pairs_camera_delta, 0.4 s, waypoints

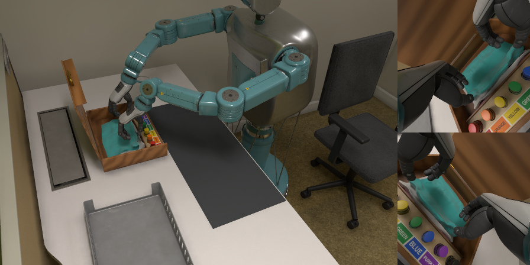R -313 -84 1413, 5 70 71, -83 43 -36, 26, tips 15 26 124, 21 68 125, 4 67 125. L -252 5 1314, 8 75 66, 96 -24 16, 26, tips 15 -26 124, 21 -67 125, 4 -67 125. Base. Camera 955, 5 -76 -65

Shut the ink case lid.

R: position x=+8 y=-51 z=-24 rotation rx=-5.4 ry=-5.3 rz=+5.7 grip=+1 thumb thumb_x=+0 thumb_y=+0 thumb_z=+0 index index_x=+0 index_y=+0 index_z=+0 middle middle_x=-1 middle_y=+0 middle_z=+0 | L: position x=+13 y=-46 z=-39 rotation rx=-2.7 ry=-6.6 rz=+7.5 grip=-1 thumb thumb_x=+0 thumb_y=+0 thumb_z=+0 index index_x=+0 index_y=+0 index_z=+0 middle middle_x=+0 middle_y=+0 middle_z=+0 | base forward=+0 left=+0 turn_left=+0.0
